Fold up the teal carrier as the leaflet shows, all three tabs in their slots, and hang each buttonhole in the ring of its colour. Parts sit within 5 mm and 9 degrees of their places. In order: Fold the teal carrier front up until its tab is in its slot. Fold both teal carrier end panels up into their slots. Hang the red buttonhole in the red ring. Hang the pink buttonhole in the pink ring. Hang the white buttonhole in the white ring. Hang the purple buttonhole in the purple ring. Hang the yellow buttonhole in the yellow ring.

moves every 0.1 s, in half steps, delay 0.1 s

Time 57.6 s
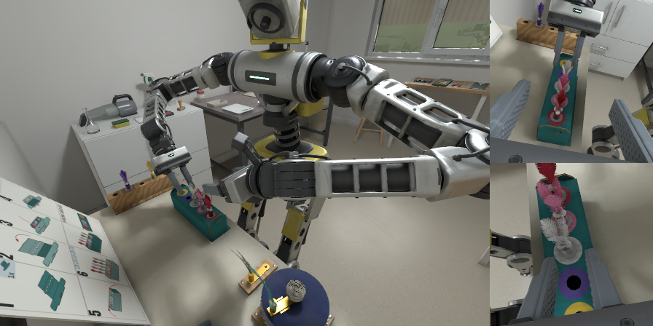C530 R447602391546575452428500430028e411549487 L482576361436542565571500570080e589549325

R403472527500502500500
R401476525
R399478524
R399476524
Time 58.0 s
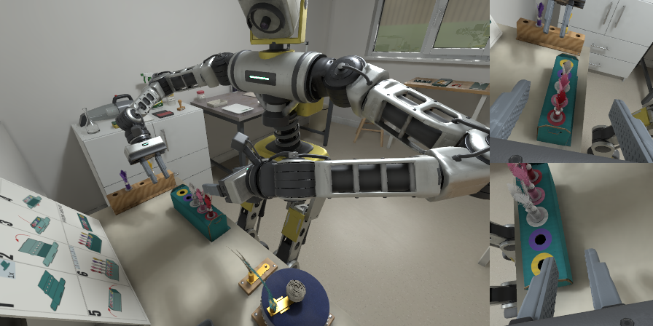C530 R425597397546574452428500431028e412545494 L482576361436542565571500570080e589549325

R401476525500502500500
R403478527e496486497
R402484531502502500500e497486495
R406490542
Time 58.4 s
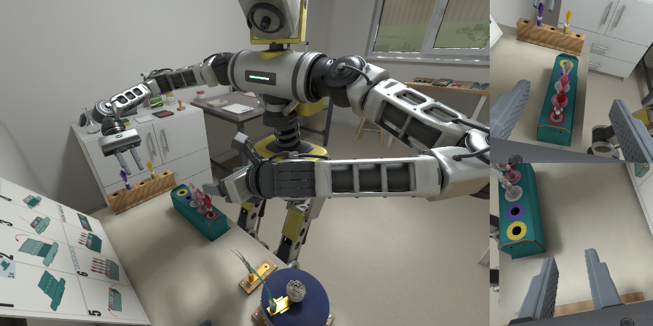C530 R404592403546574451427500432028e411542494 L482576361436542565571500570080e589548325

R415498553
R433504552
R455506541
R478504523
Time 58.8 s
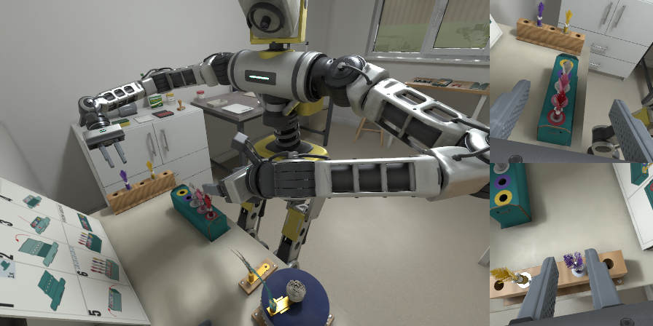C530 R389592413546574451427500432028e411542494 L482576361436542565571500570080e589548325

R493502507
hold
hold
hold
R500524500
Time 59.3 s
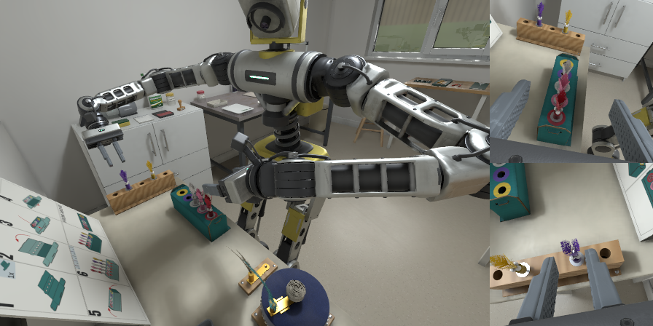C530 R388592414545575451427500432028e411542494 L482576361436542565571500570080e589548325

R502550498
R509572491
R515576484
R520564479500502500500
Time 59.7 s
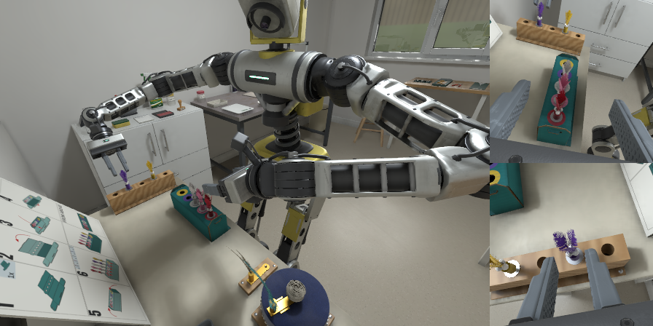C530 R390606413546575451427501432028e412547491 L482576361436542565571500570080e589548325

R520546477
R515526484
R507512493500500500484
R503504496
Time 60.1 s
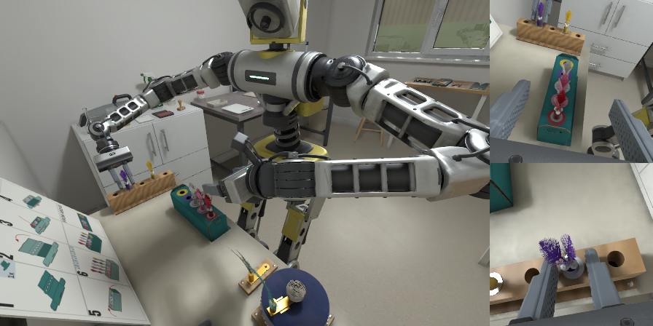C530 R393613409545575451426501433027e412550489 L482576361436542565571500570080e589548325

hold
hold
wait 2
R500476498
R500448498
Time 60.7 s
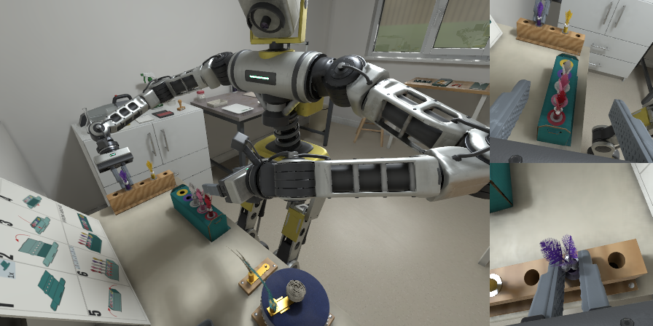C530 R394611409545574451426501432015e412549490 L482576361436542565571500570080e589548325

R500420500
R502410498e497462518
R516426486
R533454473
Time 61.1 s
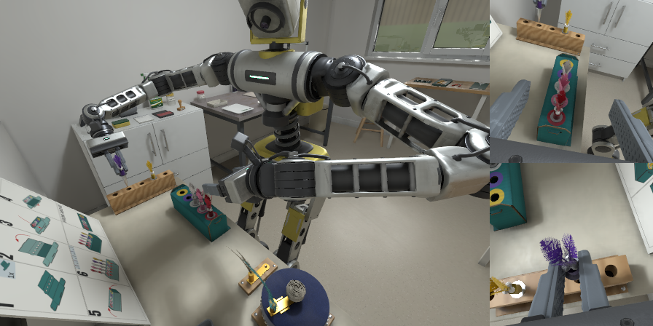C530 R395594408545575451426500433015e411543493 L482576361436542565571500570080e589548325

R557478473
R578492478498498500500
R594498497
R601500512500498500500
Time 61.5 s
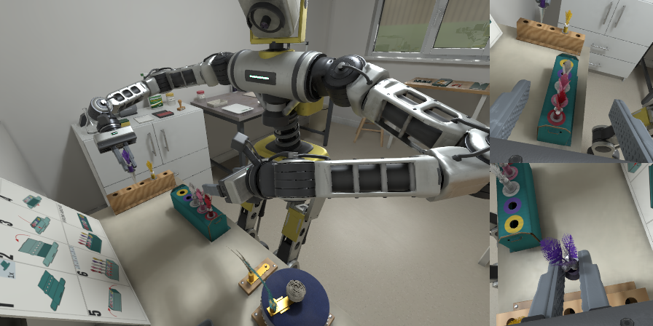C530 R410591403545574451427500432015e412542497 L482576361436542565571500570080e589548325

R602500518500496500500
R598498518
R583498515
R561500512500498498500
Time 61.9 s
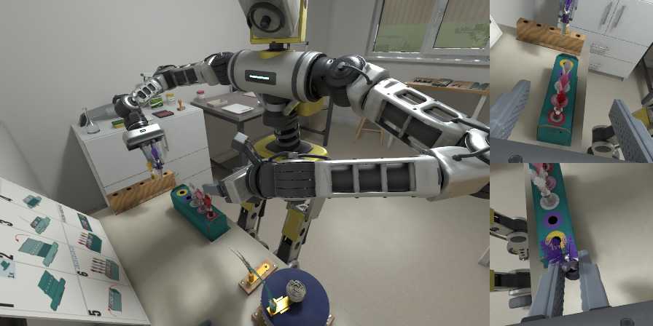C530 R431591407546575452428500431015e415540504 L482576361436542565571500570080e589548325

R534500505
hold
R500500500
hold
R503500496
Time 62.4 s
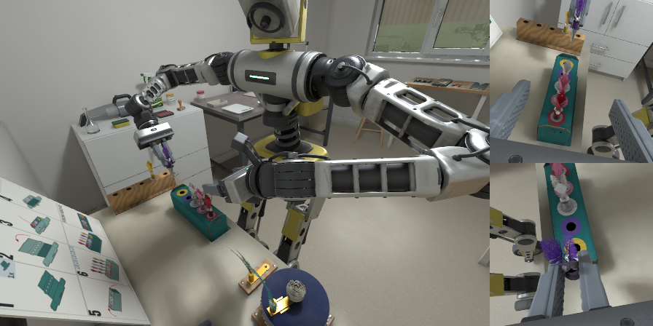C530 R435591408547574452428500430015e416540505 L482576361436542565571500570080e589548325

R517500482
R534500465
R553500446e478512446
R561504435
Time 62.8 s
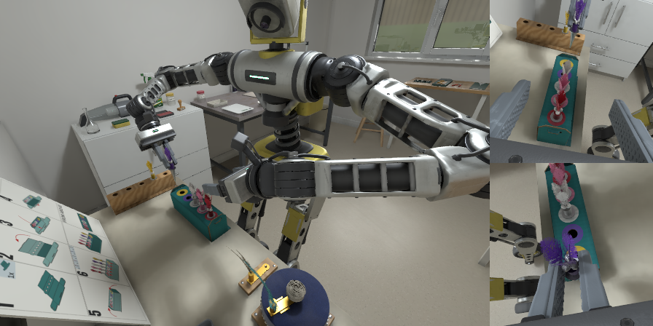C530 R440591402547574452428501430015e413542498 L482576361436542565571500570080e589548325

R554522444
R538542464
R519560483
R505566495
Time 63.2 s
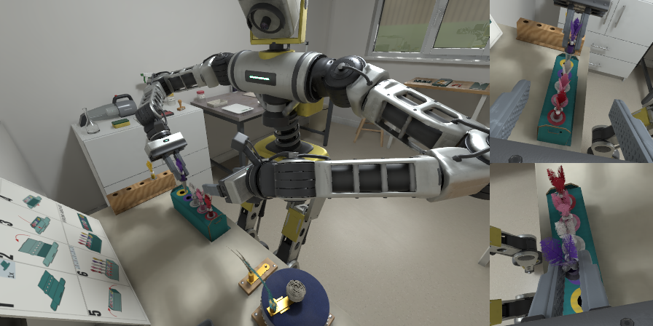C530 R450597392547574453429501430015e411547488 L482576361436542565571500570080e589549325

R500562500
R498552502
R500534502
R500516500500500502513
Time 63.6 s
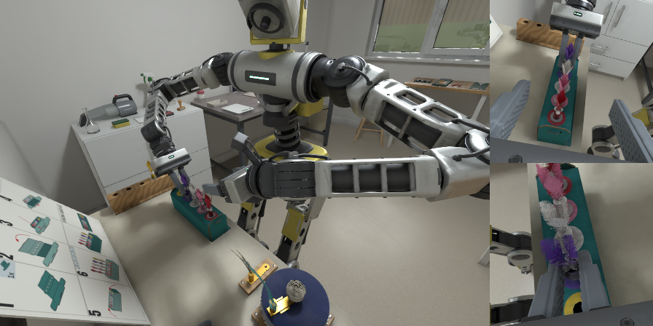C530 R450610392547574452428501430015e412552487 L482576361436542565571500570080e589549325

R500506500
hold
R498502500
hold
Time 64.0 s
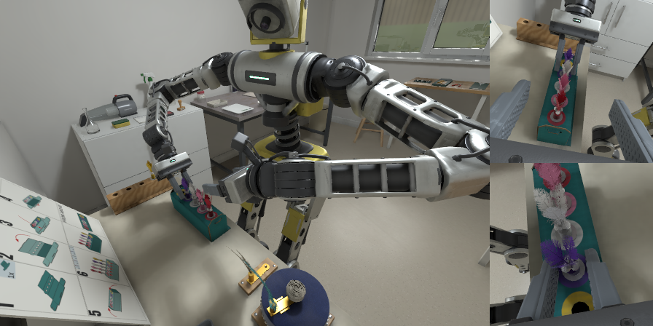C530 R450611392546575452428500430028e412552487 L482576361436542565571500570080e589549325

hold
hold
R490482511
R476464523
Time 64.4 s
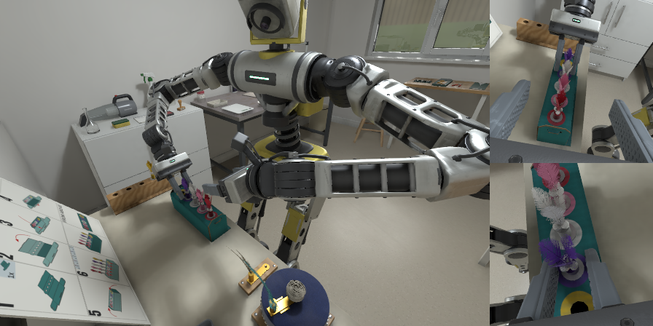C530 R449610392547575452428500430028e412552488 L482576361436542565571500570080e589549325

R457454538
R444454548
R433458552500502500500
R429464553
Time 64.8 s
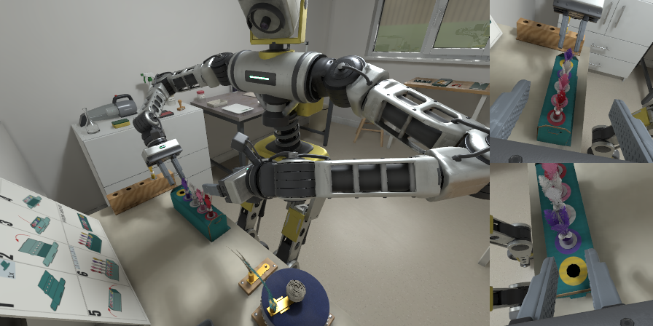C530 R438600402546575452428500431028e414544499 L482576361436542565571500570080e589549325

R426468555500502498500
R424468555
R424472557500502500500
R426478559
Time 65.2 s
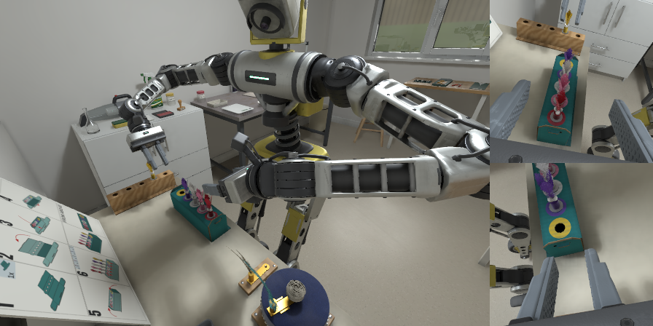C530 R422593414546574451427500432028e418539509 L482576361436542565571500570080e589549325

R427488561500502500500
R429498562
R443504554
R459504538
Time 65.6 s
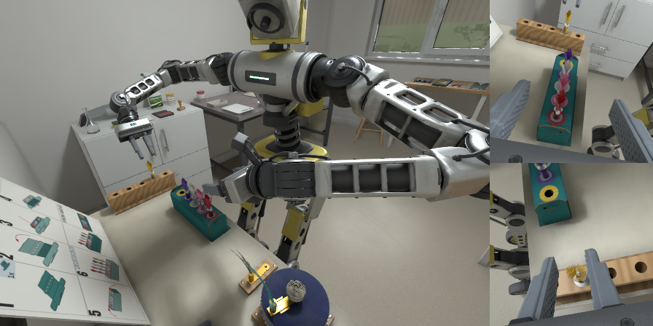C530 R408592427545574450426500432028e421536514 L482576361436542565571500570080e589549325

R480504521502500500500
hold
R500502500
hold
R500504500
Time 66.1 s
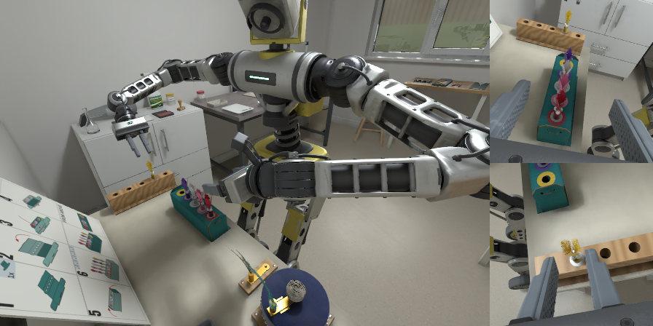C530 R405592430545574451426500432028e421536514 L482576361436542565571500570080e589549325

R500524498
R503548496
R508568491e490512484
R514576486
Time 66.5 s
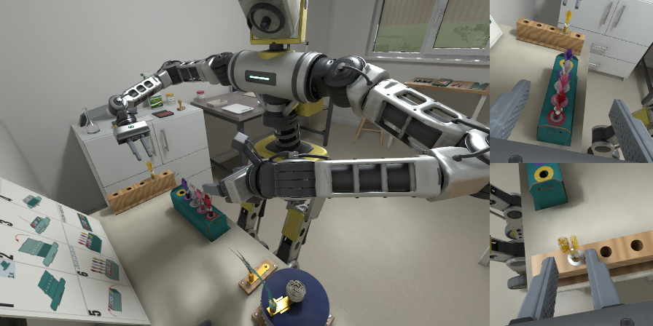C530 R405599429545574451426500432028e420538512 L482576361436542565571500570080e589549325

R520564479
R520546479
R513526484
R508512491500500500484
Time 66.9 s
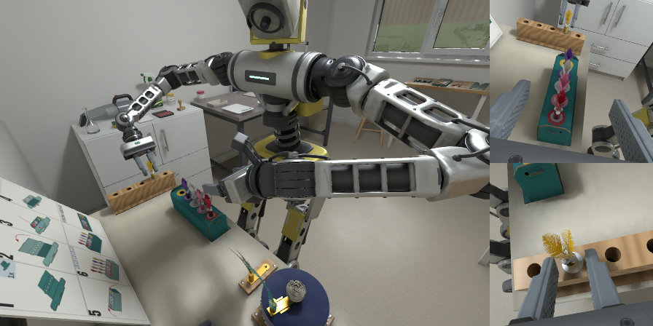C530 R409612425545574451426500432028e418541508 L482576361436542565571500570080e589549325

hold
R502502498
hold
hold
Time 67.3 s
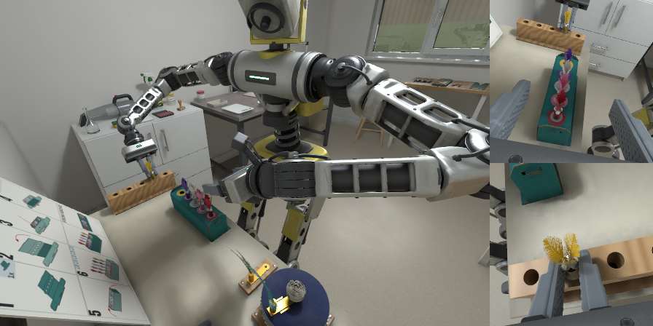C530 R410613424545574451426500432015e418542508 L482576361436542565571500570080e589549325

hold
R500478500
R500450500
R500422500
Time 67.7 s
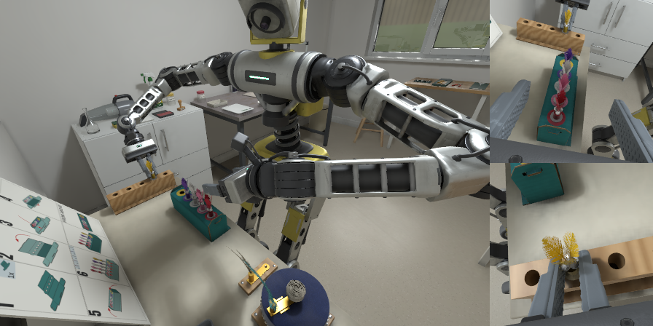C530 R410610424545574451426500432015e418540509 L482576361436542565571500570080e589549325

R503410496
R514424486
R531450473
R552476464500498500500
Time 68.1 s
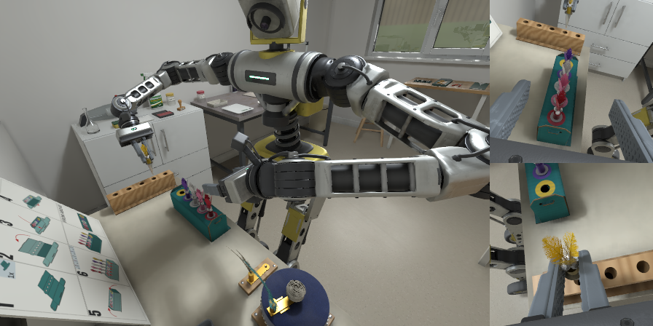C530 R412593422545575451426500432015e419536512 L482576361436542565571500570080e589549325

R567492460500496500500
R568498470500496500500
R555498483500496500500
R532500493
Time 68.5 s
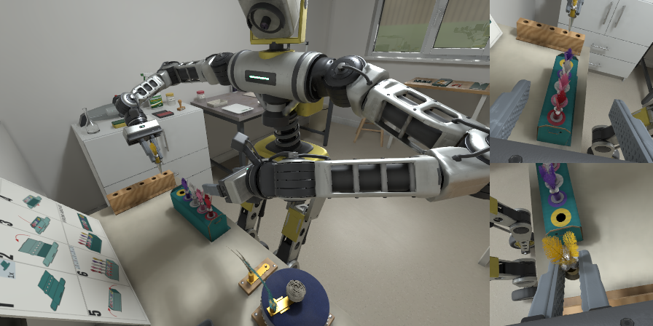C530 R425591415546575452428500431015e418537510 L482576361436542565571500570080e589549325

R511500498
hold
hold
R517500484
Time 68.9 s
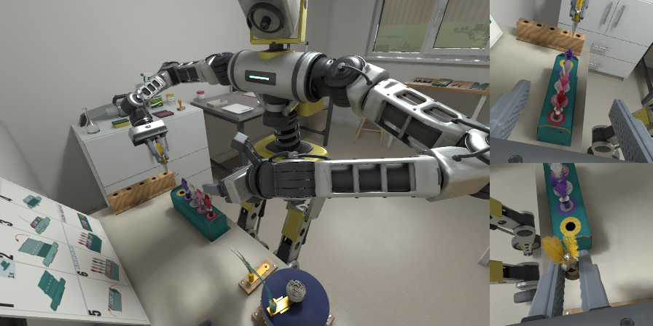C530 R428591414546575453428500430015e418537510 L482576361436542565571500570080e589549325

R536500463
R556500444
R563504435e475518443
R555522446
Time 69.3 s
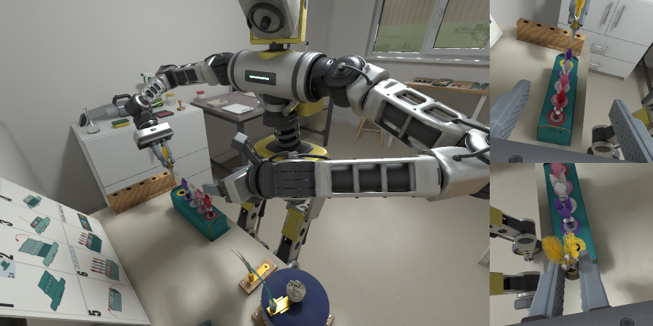C530 R438591404547575453429500430015e414541501 L482576361436542565571500570080e589549325

R539542462
R519560483
R505566495
R498562500
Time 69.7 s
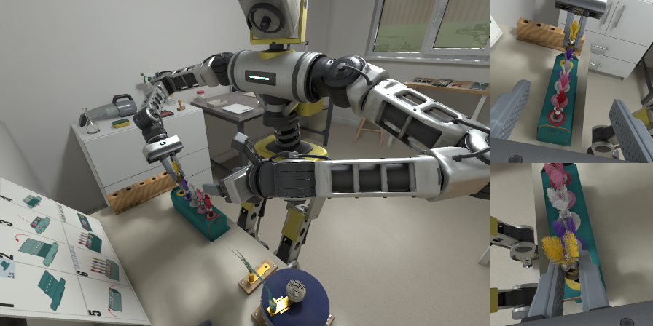C530 R444603398547575453428500430015e413546495 L482576361436542565571500570080e589549325

R498552500
R500534502
R500516502500500500513
R500506500
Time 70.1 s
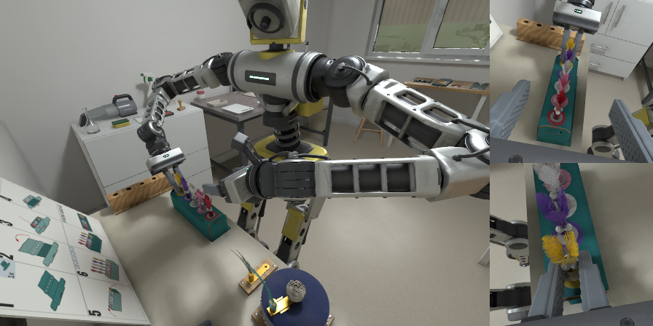C530 R443611399547575453429500430022e413549494 L482576361436542565571500570080e589549325

hold
R500502500
hold
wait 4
R488480512
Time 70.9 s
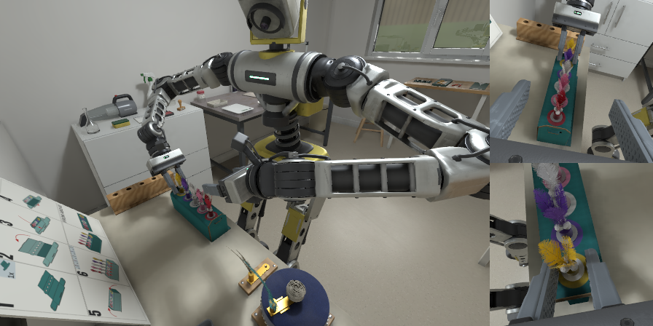C530 R443611399547575453428500430028e413550494 L482576361436542565571500570080e589549325

R476458524
R469432529
R469414529
R472404526
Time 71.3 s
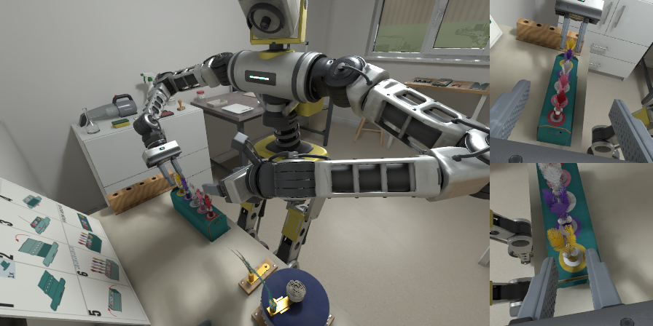C530 R438600404546575452428500430028e414543501 L482576361436542565571500570080e589549325

R478404523
R485420518
R490440513
R493468505
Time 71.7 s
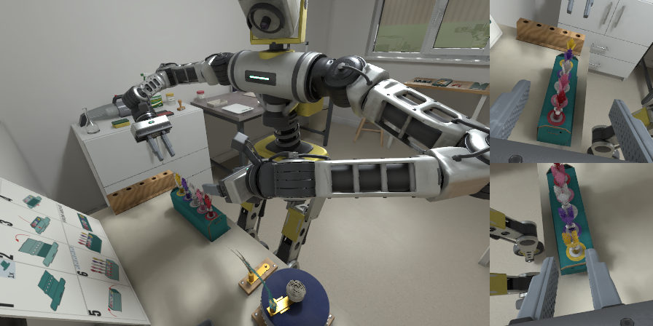C530 R434582408546575452428500430028e416537506 L482576361436542565571500570080e589549325

R498490502
R500500500
hold
hold
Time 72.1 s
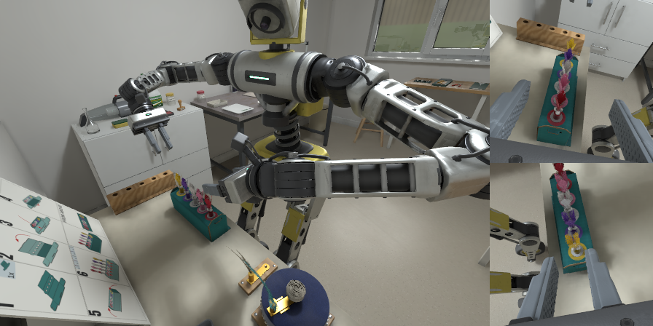C530 R434579409547575453428500430028e416537506 L482576361436542565571500570080e589549325

hold
hold
hold
hold
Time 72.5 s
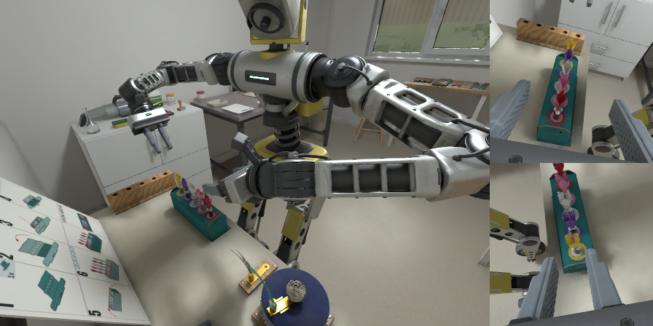C530 R434579409547575453428500430028e416537506 L482576361436542565571500570080e589549325

hold
